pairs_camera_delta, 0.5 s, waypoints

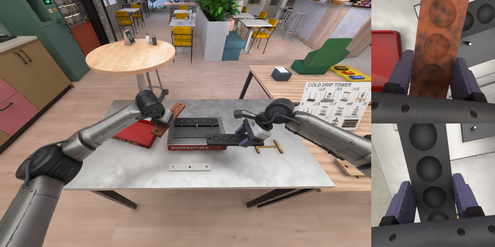R 241 62 527, -39 60 69, 1 -75 66, 53. L -94 -16 596, 20 31 93, 89 35 -30, 53. Base. Head 0 49. Camera 589, 0 -66 -75

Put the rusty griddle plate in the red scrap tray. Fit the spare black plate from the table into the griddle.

R: position x=-131 y=-46 z=+47 rotation rx=+0.5 ry=-1.3 rz=-0.5 grip=-10 | L: position x=-51 y=-9 z=+7 rotation rx=+0.3 ry=-16.6 rz=-19.7 grip=-10 | base forward=+0 left=+0 turn_left=+0.0
